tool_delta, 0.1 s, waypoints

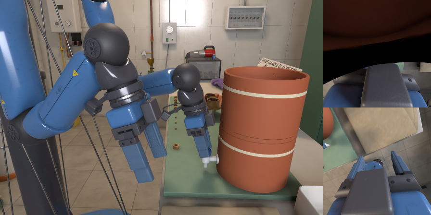R -20 235 358, 32 94 -12, -28 -3 -96, 75. L 126 334 578, 28 96 -1, -31 8 -95, 38. Base. Camera 1223, 0 33 94, 100 1 0

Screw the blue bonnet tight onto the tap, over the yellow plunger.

R500500500500501500500 L500500500500500470500 B500500500
